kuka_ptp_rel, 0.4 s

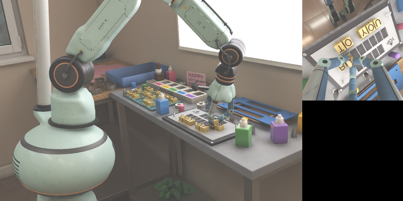R joints 37 31 101 23 57 -81, 371 -224 47, -4 33 -94, 89 45 12, 17, tips 0 -20 146, 8 4 142, -17 10 146. Torso joints 259. Base. Camera -303 -1029 471, 45 84 -31, 86 -50 -9

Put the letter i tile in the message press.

PTP_REL {A1 0.27, A2 0.37, A3 0.76, A4 1.44, A5 -1.50, A6 -0.92}
GRIP(1.6)
